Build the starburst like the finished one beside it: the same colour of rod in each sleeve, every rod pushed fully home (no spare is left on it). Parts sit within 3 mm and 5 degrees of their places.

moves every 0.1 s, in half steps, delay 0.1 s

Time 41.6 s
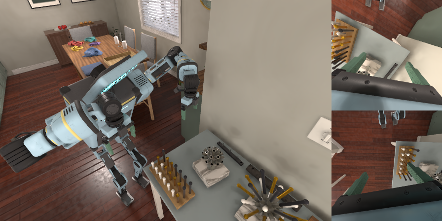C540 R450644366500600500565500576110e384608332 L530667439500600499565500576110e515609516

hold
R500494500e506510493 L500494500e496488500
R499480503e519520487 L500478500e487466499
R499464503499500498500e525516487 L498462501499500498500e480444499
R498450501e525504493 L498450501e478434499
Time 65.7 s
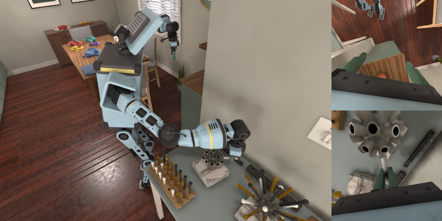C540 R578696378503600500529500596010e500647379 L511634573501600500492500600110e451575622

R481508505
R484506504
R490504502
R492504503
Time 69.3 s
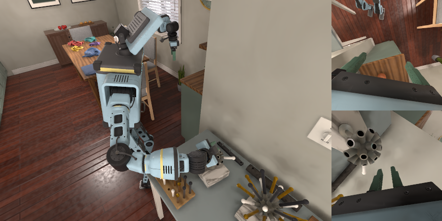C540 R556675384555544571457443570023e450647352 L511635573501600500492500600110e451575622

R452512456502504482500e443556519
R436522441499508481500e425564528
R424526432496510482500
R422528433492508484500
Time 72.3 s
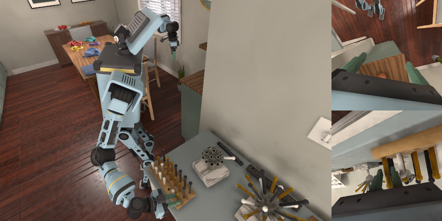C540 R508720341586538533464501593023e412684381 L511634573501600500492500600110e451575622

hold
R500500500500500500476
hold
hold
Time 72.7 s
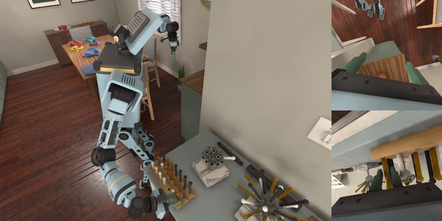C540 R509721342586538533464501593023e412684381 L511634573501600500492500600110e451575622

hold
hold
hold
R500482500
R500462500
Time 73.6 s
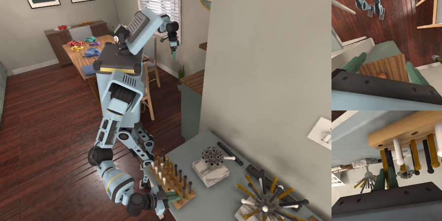C540 R509709342586539533464501593010e407679379 L511634573501600500492500600110e451575622

R494402519493510492500
R499394522489520487500
R515402522488526485500
R529410521490530484500
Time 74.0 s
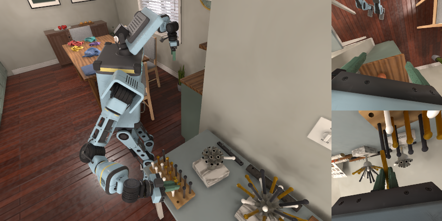C540 R508690346590536524472507596010e399676382 L511634573501600500492500600110e451575622

R544426516498532488500
R554440514503532490500
R563454515508528497500e524494472
R567470514511526502500e552516474
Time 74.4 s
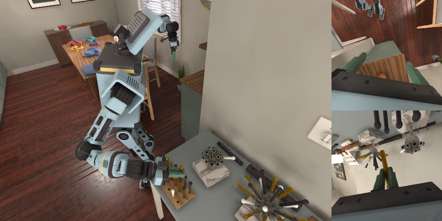C540 R517674350596528501496512599010e396673382 L511634573501600500492500600110e451575622

R574482511518524508500e580530473
R580494509524524514500e600530470
R581504506527522520500e606516463
R576508504525518523500e604496458
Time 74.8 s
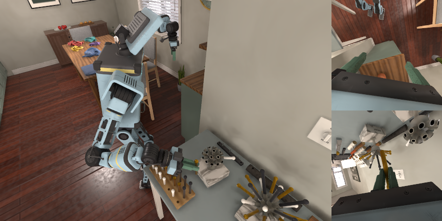C540 R533669353593535487514500599010e412678375 L511635573501600500492500600110e451575622

R570516506526514525500
R565518508526512525500
R560520508525512527500
R558524508526510529500
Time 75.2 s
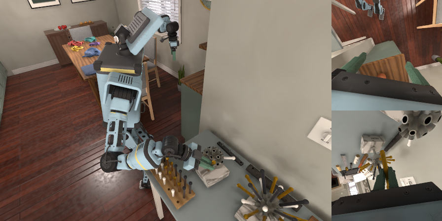C540 R551672354582556485529483594010e438673364 L511634573501600500492500600110e451575622

R555526510524508530500
R552526509524508530500
R548528510524508530500
R546528509523506528500
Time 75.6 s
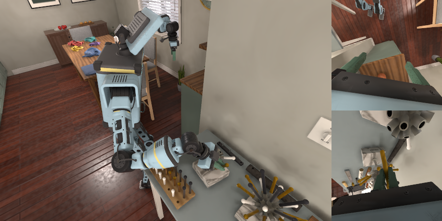C540 R561678356568573490539476589010e451664360 L511634573501600500492500600110e451575622

R544528509521506528500
R541526513522506530500
R537526514520504531500
R535526513520504531500
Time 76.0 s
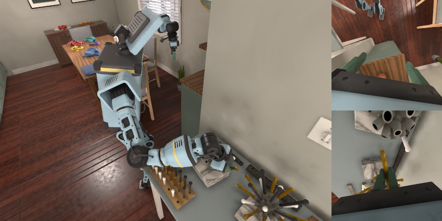C540 R571685357547588502551471581010e475658364 L511634573501600500492500600110e451575622

R531526514520504531500
R524524514517504530500
R516518513514504527500
R507514512513502523500
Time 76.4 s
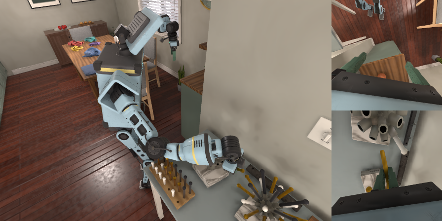C540 R577690360528595513559473576010e489655372 L511634573501600500492500600110e451575622

R501508508508502516500
R498504505505500509500
R496502501502500506500
R498502501501500502500
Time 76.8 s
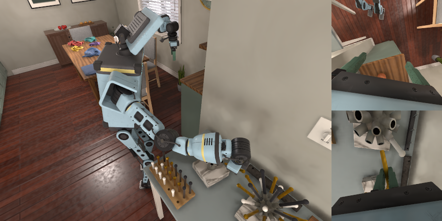C540 R577692362515597520564475573010e498650377 L511634573501600500492500600110e451575622

hold
hold
hold
R496504506503500501500
R491508512
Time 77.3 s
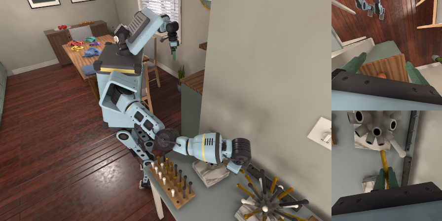C540 R577693362515597520564476573010e498650377 L511634573501600500492500600110e451575622

R491508512
R493504509
R491504510
R491504510
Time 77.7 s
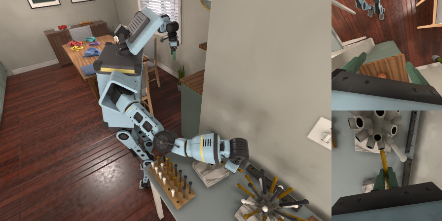C540 R576694364514597521564475573010e496653377 L511634573501600500492500600110e451575622

R490504508
R492508507
R495506504
hold
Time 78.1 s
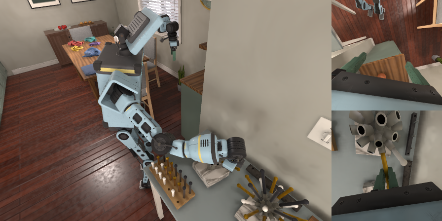C540 R574695366514597521564475572010e493655375 L511635573501600500492500600110e451575622

hold
hold
R493506505
R487508511
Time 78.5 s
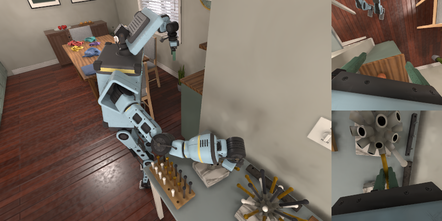C540 R573695367514597521564475572010e493655375 L511635573501600500492500600110e451575622

R488510513
R489508510
R492508507
R494508507501500502500
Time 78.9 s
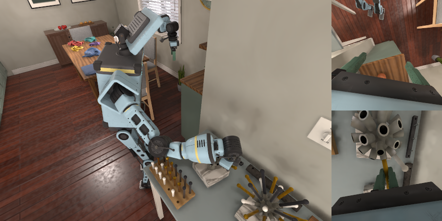C540 R571696369515597521564475572010e490658374 L511634573501600500492500600110e451575622

hold
hold
R494508507501498502513
hold
hold
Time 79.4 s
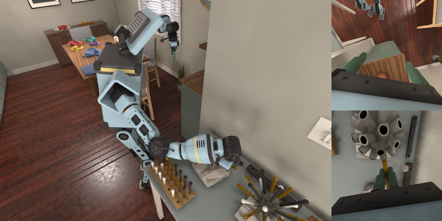C540 R571696369514597521564475572017e489659374 L511635573501600500492500600110e451575622

hold
R499496498
R498480494
R494460489
